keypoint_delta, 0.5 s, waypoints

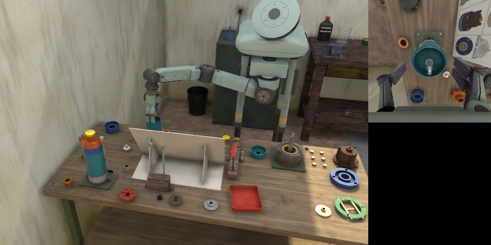R -176 948 1580, 0 100 0, -23 0 -97, 103. Base. Camera 1142, 0 53 85, 100 0 0

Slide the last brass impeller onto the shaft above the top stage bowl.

R579472456491500460509500539 B500500500
